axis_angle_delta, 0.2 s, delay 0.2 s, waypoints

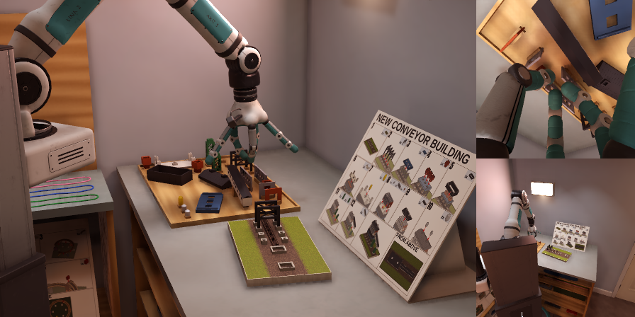R 572 -252 121, 4 -3 -100, 71 70 0, 14, tips 0 -15 146, 113 -37 129, 9 12 146, -9 12 146, -111 -36 130. Base. Camera -912 -1141 661, 81 50 -30, 52 -85 -2

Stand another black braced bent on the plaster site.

position: 13.6 10.1 -1.6; rotation: 0.77 -0.09 0.63 6.0; gripper: 1.5; index: -0.1 0.1 0.1; middle: 0.0 0.0 0.0; ring: 0.0 0.1 0.1; little: -0.2 -0.1 -0.2
base: 0.0 0.0 0.0
